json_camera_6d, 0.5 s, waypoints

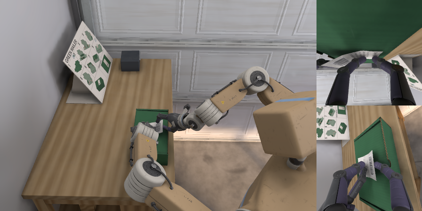R 14 80 1238, -56 13 82, 66 66 35, 20, tips 0 -19 146, 0 18 147. L -64 100 1252, -4 -1 100, -100 3 -4, 13, tips 0 15 145, 0 -15 147. Base. Camera 1825, 1 -74 -67
{"right": {"position": [0.014, 0.080, 1.238], "rotation": [0.497, -0.736, 0.459, 0.661, 0.664, 0.350], "gripper": 0.020, "thumb": [0.000, -0.019, 0.146], "index": [0.000, 0.018, 0.147]}, "left": {"position": [-0.064, 0.100, 1.252], "rotation": [0.026, 1.000, 0.012, -0.999, 0.026, -0.040], "gripper": 0.013, "thumb": [0.000, 0.015, 0.145], "index": [0.000, -0.015, 0.147]}, "base": [0.000, 0.000, 0.000]}

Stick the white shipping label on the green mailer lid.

{"right": {"position": [0.027, 0.080, 1.239], "rotation": [0.497, -0.736, 0.460, 0.661, 0.664, 0.349], "gripper": 0.019, "thumb": [0.000, -0.019, 0.147], "index": [0.000, 0.017, 0.146]}, "left": {"position": [-0.063, 0.106, 1.256], "rotation": [0.027, 1.000, 0.002, -0.999, 0.027, -0.037], "gripper": 0.014, "thumb": [0.000, 0.016, 0.147], "index": [0.000, -0.015, 0.146]}, "base": [0.000, 0.000, 0.000]}
